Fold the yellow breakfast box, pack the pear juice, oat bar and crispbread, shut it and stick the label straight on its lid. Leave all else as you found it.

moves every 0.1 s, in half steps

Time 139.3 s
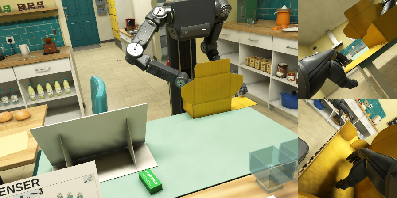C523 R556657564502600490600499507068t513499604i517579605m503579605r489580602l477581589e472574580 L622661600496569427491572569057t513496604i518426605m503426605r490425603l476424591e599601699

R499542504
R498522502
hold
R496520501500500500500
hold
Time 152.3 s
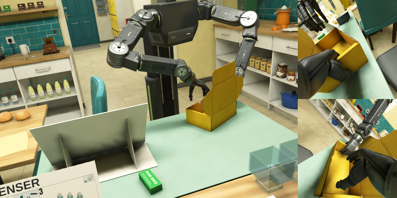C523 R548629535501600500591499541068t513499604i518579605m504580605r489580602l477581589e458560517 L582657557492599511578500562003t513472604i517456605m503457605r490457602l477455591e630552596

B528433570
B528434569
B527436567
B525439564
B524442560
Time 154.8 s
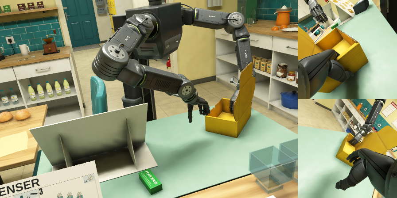C523 R535628483500600500572500569070t512498604i518580605m504581605r489581602l477580590e462547439 L596657546490599509566500575003t512472604i517456605m503457605r489457602l477455591e609551596

R475508370500516500500 L542500553502524500500t499488496i500507497m501503498r500502499e499516537
R480508357500516500500 L524498532t500501500i500499500m500499500r500499500l500499500e498514525
R480510355498516500500 L509498515500506500500t500501500r500498500l500498500
R473510361500516500500 Lt500501500i500498500m500498500r500498500l500497500
R456510372500516500500 Lt500501500i500498500m500498500r500497500l500497500
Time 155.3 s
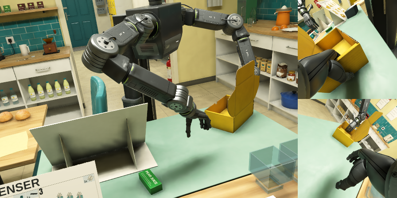C523 R531630456500600500579500561070t512498604i518580605m504581605r489581602l477580590e456540440 L602657553491599510574500568008t513475604i517454605m503455605r489456602l477453591e609553602

R438508383500516498500 L498492502500500498500t500504500i500493500m500493500r500493500l499493500e500500512
R418508393498516498500 L495466507492500489500t500509500i500488500m500487500r500487500l499490501e504478546
R399508402498516500500 L490436512482500481500t500507500i500489500m500488500l499490501e506454580
R386510419498516500500 L489402516482500481500t500503500r500491500l500492501e505434597
R379510437498514500500 L489382518485500486500i500497500l501495500e499430598
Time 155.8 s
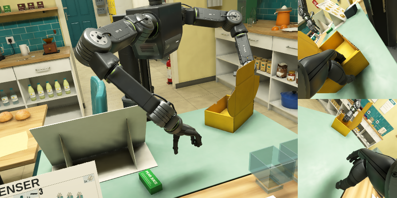C523 R517632437500600501585500553070t512498604i518580605m504581605r489581602l477580590e450535443 L601651554497600506574498567027t512482604i517443605m503442605r489443602l476442592e610548611

R376514455498512500500 L494378525t500499500m501499500r501498500e491434597
R372516468498510500500 L503386540e481452599
R368520477498508500500 L525406573e466480616
R371520483498508500500 L542428598e455492622
R403514491 L542456588
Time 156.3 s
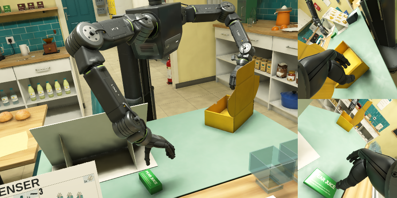C523 R490636428501600500589499546070t512498604i518580605m504581605r489581602l477580590e444531446 L603628563502600501574498568028t513481604i517441605m504440605r490440602l477438591e606539633

L527478558
hold
R494502499
R498502500
hold
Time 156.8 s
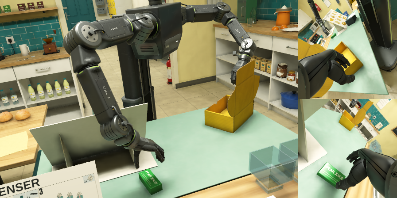C523 R483637427500600500589500545070t512498604i518580605m504581605r489581602l477580590e443530447 L607626570501600501574499568028t513481604i517441605m504440605r490440602l477438591e603539639

hold
hold
L499500504
R498498502 L497498505
L497498507
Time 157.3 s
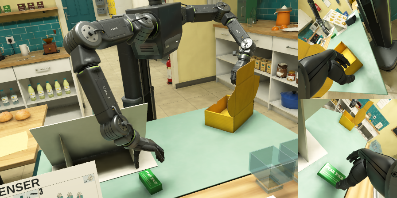C523 R483637427500600500589500545070t512498604i518580605m504581605r489581602l477580590e443530447 L607626570501600501574498568028t513481604i517441605m504440605r490440602l477438591e603539639

R499498504 L497498505
hold
hold
hold
R494540503500498500500
R491580506500496500500
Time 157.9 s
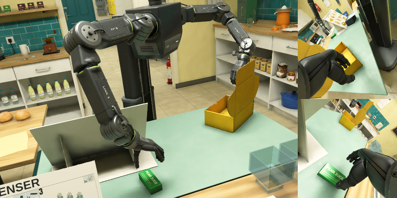C523 R483638427500600500589500545070t512498604i518580605m504581605r489581602l477580590e443531447 L606625571501600501574498568028t513481604i517441605m504440605r490440602l477438591e603539640

R491602506
R493598505500496500500t500504500i500496500m500497500r500498500l500497501
R494580503t500507500i500494500m500495500r500495500l500495502
R496560503i500494500m500495500l500495502
R497538505t500506500i500494500m500495500r500495500l500495501
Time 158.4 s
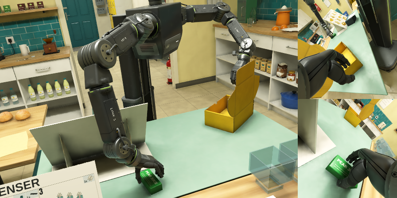C523 R482655428501600501588499547060t513504604i518575605m504576605r489577602l477575592e454544441 L606625570501600501574498568028t513481604i517441605m504440605r490440602l477438591e603539640

Rt500506500i500494500m500495500r500495500
Rt500506500i500494500m500495500r500495500l500497500
Rt500505500i500494500m500495500r500495500l500497499
Rt500505500i500495500m500495500r500495500
Rt500504500i500500501m500495500r500495500l500497500
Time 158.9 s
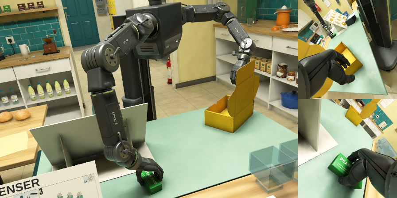C523 R482658428500600500588500547045t513511604i518567605m504569605r490569602l477569592e455546441 L606625571501600501574498568028t513481604i517441605m504440605r490440602l477438591e603539640

R500498500t500499500i500501500m500495500r500495500l500495500
Rm500498500r500495500l500495500
Rt500509499i500495499r500499500
Rt501519497i500491499m500498499r500499500l500499500
Rt501525496i499488499m500495499r500497499l500499500
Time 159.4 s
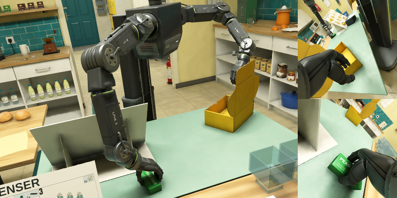C523 R482658428500600500588500547042t513512604i518566605m504566605r489566602l477564592e455546441 L606625571501600501574498568028t513481604i517441605m504440605r490440602l477438591e603539640

Rr500496499l500498500
Rt501523495i499486498m500492498
hold
Rt500523495
R500498500m500493499l501498500
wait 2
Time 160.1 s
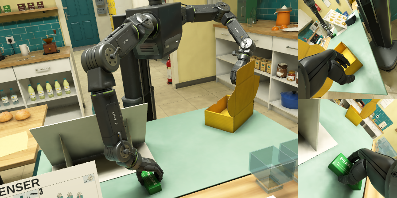C523 R482658428500600500588500547041t514513605i517566605m503566605r489565602l477564592e456546441 L606625571501600501574498568028t513481604i517441605m504440605r490440602l477438591e603539640

hold
R498462502
R502426502
R523396502
R548388506498500498500
R583408511490504492500t499523495i501487498l500498500
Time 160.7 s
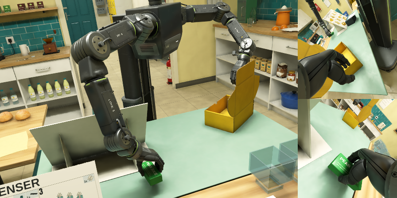C523 R485645428500600500588500547041t514512605i517566605m503565605r489565602l477563592e448536444 L606625571501600501574498568028t513481604i517441605m504440605r490440602l477438591e603539640

R610432515481508483500
R629452517473512476500e483492507
R632462521471514477500
R634466531474512478500
R627470540478510482500
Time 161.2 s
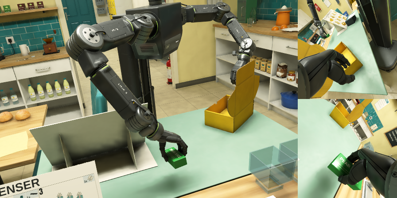C523 R506636430510598486591497542041t514512605i518566605m503565605r489565602l477563592e445533446 L606625571501600501574498568028t513481604i517441605m504440605r490440602l477438591e603539640

R604476544485506486500t498523495
R577480541
R556486539497502494500
R545488537497500496500
R543488535497500496500
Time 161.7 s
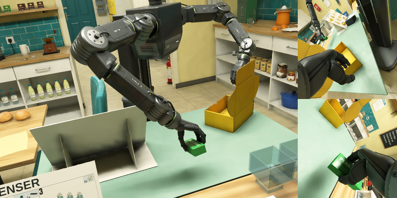C523 R525632438517596477592493538041t513512605i518566605m503565605r489565602l477563592e448535443 L606625571501600501574498568028t513481604i517441605m504440605r490440602l477438591e603539640

R541488535497498496500
R537488538
R534490541
R530490541
R528490544e513514494
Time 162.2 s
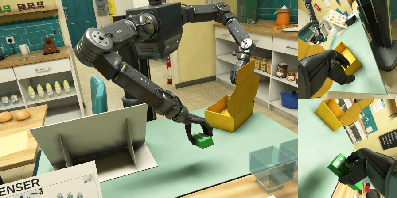C523 R533630445519595476592492539041t513512605i518566605m503565605r489565602l477563592e452536442 L606625571501600501574498568028t513481604i517441605m504440605r490440602l477438591e603539640

R527490548503498504500e509518496
R527488572505494505500e509524496
R526484601508490509500
R525482626510484512500e512546500
R521482640513480514500e502578512
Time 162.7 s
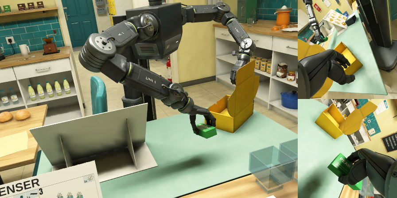C523 R538628457516596479591494541041t513512605i518566605m503565605r489565602l477563592e454541441 L606625571501600501574498568028t513481604i517441605m504440605r490440602l477438591e603539640

R518486647515474516500e505598517
R518490645515468516500
R524492642515462514500t498524495i499487498r501497500
R530496641515456514500
R534500640515452516500
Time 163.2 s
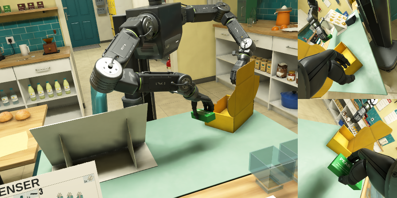C523 R543626488508599491580499560041t512512605i518565605m503565605r490565602l477564592e458562445 L606625571501600501574498568028t513481604i517441605m504440605r490440602l477438591e603539640

R532502630513454514500
R523502595508466511500
R512500553505480505500
hold
hold
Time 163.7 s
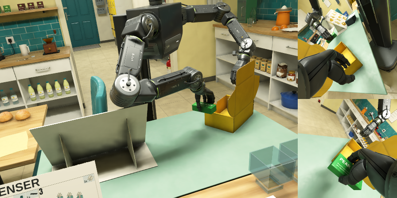C523 R547627505502600498565500576041t512512605i517565605m503565605r490565602l477564592e469577449 L607626571501600501574499568028t513481604i517441605m504440605r490440602l477438591e603539640

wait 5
R498500498
hold
hold
hold
hold
